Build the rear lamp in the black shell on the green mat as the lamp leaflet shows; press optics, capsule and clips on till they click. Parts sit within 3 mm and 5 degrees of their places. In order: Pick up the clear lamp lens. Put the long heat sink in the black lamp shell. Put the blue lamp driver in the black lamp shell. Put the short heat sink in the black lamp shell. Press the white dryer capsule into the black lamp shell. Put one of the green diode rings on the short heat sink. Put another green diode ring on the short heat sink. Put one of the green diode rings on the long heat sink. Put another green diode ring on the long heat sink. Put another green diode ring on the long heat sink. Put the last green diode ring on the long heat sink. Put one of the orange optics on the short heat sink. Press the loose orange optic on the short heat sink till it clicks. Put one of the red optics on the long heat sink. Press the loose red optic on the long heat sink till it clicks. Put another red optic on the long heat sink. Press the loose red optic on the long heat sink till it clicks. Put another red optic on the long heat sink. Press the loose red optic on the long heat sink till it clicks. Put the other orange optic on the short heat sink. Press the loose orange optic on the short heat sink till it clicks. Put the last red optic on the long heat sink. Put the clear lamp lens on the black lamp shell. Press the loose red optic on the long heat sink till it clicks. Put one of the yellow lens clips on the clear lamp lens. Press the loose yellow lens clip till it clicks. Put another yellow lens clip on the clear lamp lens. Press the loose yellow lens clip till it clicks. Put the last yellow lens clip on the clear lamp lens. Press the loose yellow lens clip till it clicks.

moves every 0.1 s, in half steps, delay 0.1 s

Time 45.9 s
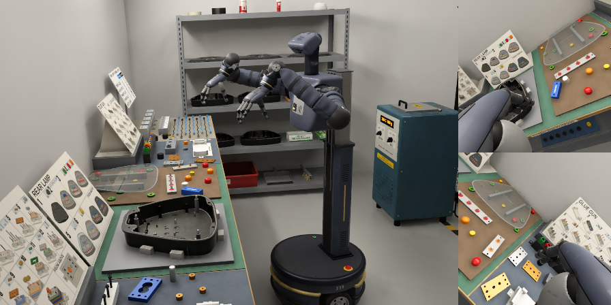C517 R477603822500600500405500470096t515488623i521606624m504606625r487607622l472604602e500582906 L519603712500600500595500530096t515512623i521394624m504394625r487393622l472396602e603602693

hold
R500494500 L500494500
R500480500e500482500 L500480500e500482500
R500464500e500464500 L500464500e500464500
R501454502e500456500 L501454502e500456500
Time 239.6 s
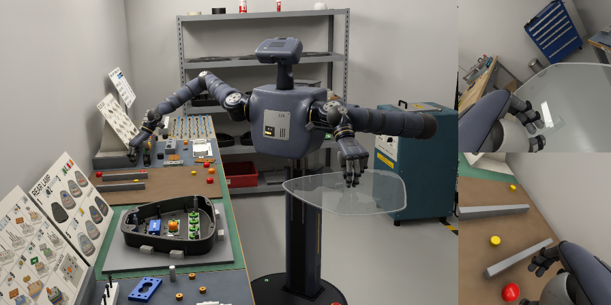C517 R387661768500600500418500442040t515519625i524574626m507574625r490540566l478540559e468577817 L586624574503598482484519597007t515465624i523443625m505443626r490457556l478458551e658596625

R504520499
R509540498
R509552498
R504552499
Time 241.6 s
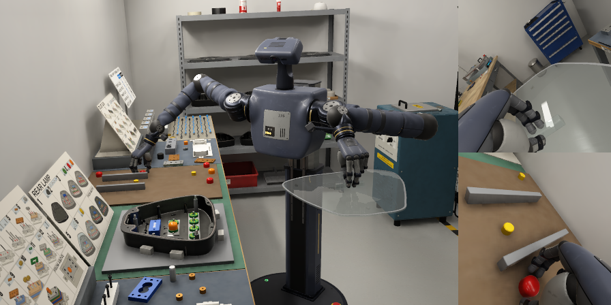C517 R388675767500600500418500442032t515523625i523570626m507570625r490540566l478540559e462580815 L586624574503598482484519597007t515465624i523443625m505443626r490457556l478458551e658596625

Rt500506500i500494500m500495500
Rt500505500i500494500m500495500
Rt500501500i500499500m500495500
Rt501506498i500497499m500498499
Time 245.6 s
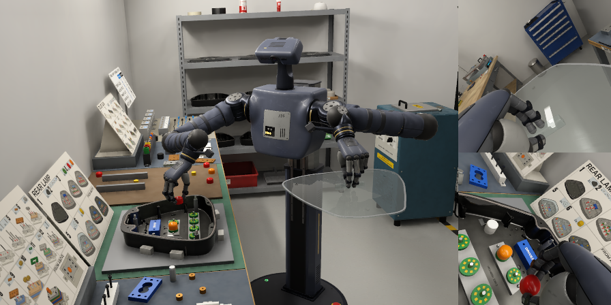C517 R452654619500600500418500442023t514527624i523566625m506566625r490543556l478542551e438625708 L586624574503598482484519597007t515464624i524442626m506442626r490457556l478458551e658596625

R542502405
R539506411
R534512420 Lt502480492i498510496m500510495
R525520441
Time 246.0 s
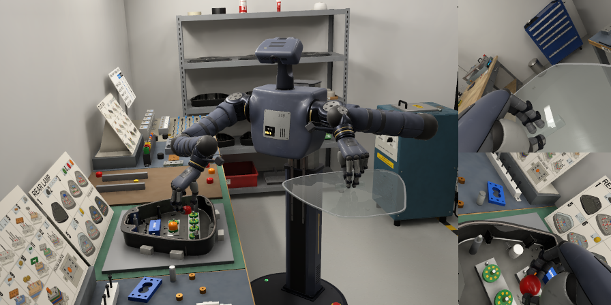C517 R460656601500600501418501442023t514528624i523566625m506566625r490543556l478542551e450624691 L586624574503598482484519597007t515464624i524442625m506442626r490457556l478458551e658596625

R515528463
R506526482e514502488
hold
R498502501
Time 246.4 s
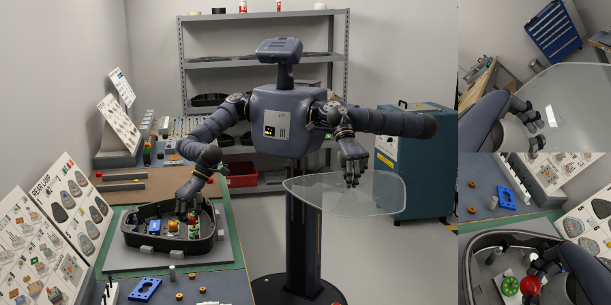C517 R462660597500600500418500442023t514528624i523566625m506566625r490543556l478542551e454624687 L586624574503598482484519597007t515464624i524442625m507442626r490457556l478458551e658596625

R500500503
hold
R505506496
R512520484
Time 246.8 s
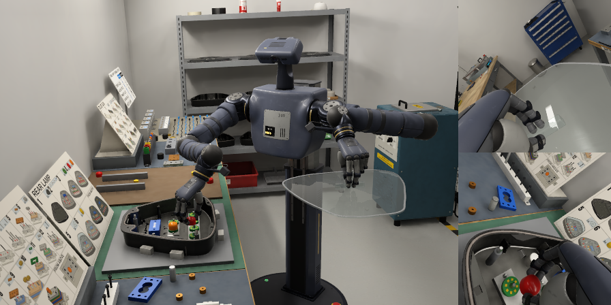C517 R462661597500600500418500442023t514528624i523566625m506566625r490543556l478542551e454624687 L586624574503598482484519597007t515464624i524442625m507442626r490457556l478458551e658596625

R516528481
R509522489
R503514500
R500512503
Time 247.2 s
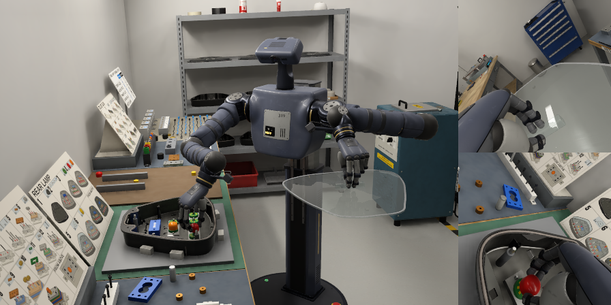C517 R464666594500600500418500442023t514528624i523566625m506566625r490543556l478542551e458626685 L586624574503598482484519597007t515464624i524442625m507442626r490457556l478458551e658596625

R498512501
R498512501
R501512502 Lt503480492
R501510502
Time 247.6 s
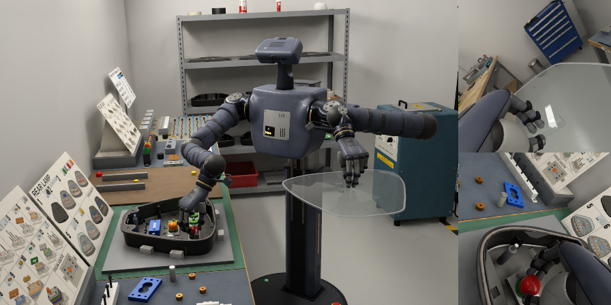C517 R464669594500600500418500442023t514528624i523566625m506566625r490543556l478542551e458627685 L586624574503598482484519597007t515464624i524442625m507442626r490457556l478458551e658596625

R501508502
hold
hold
hold
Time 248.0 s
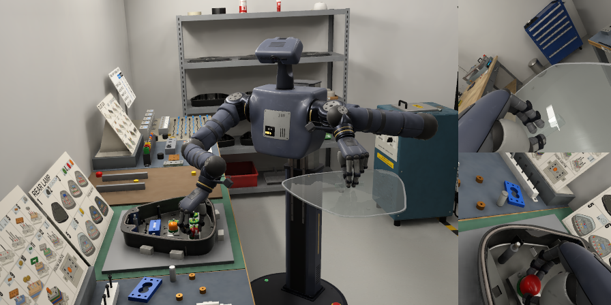C517 R464669594500600499418500442023t513528624i523566625m506566625r490543556l478542551e458627686 L586624574503598482484519597007t516464624i524442625m507442626r490457556l478458551e658596625

Rt502509498i500495499m500496498
Rt501500500i500500501m500499500
Rt500499500i500502500m500501500
Rt500497500i500503500m500503500
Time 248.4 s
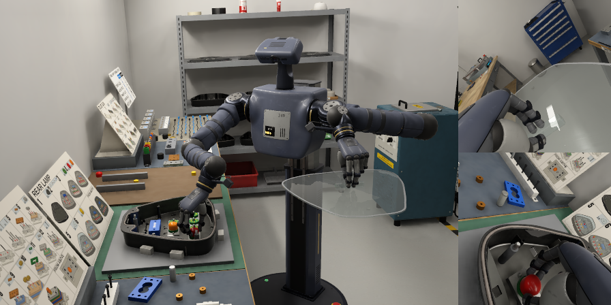C517 R464669594500600500418500442026t513526624i524567626m506567625r490543556l478542551e458627686 L586624574503598482484519597007t516464624i524442625m507442626r490457556l478458551e658596625

Rt500496500i500504499m500504500
hold
Rt501498500m500502500r500499502l500498502
Ri500501500r500497504l500499502
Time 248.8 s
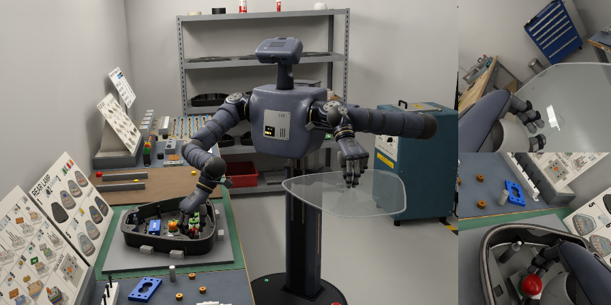C517 R464670594500600500418500442033t513523624i524571625m506571625r490543557l478542551e458628686 L586624574503598482484519597007t516464624i524442625m507442626r490457556l478458551e658596625

R498488501r500498506l501498505
R496468501t501499500r500499504l501499503
R490460498l501498504
R481470490r500500502
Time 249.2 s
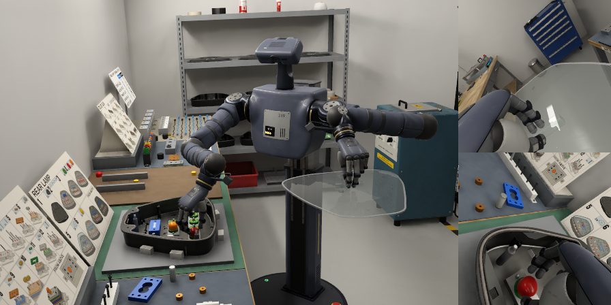C517 R463664594500600500418500442034t515522624i524571625m506571625r490540562l479540556e458625685 L586624574503598482484519597007t516464624i524442625m507442626r490457556l478458551e658596625

R475488487l500499503
R476500484r500500502
R482510489r500500502
R493520495r500500502l500501501
